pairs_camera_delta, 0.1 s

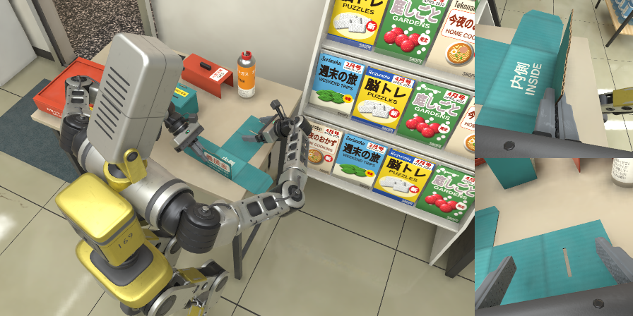R 62 -104 1465, -67 -2 74, 59 -62 52, 101. L -107 -3 1379, 64 74 23, -58 66 -48, 1. Base. Camera 1146, -2 -60 -80

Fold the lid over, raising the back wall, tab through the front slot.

R: position x=-1 y=+3 z=+4 rotation rx=+0.0 ry=-0.2 rz=+0.3 | L: position x=-15 y=+20 z=-13 rotation rx=-0.3 ry=-0.1 rz=+0.3 grip=+2 | base forward=+0 left=+0 turn_left=+0.0
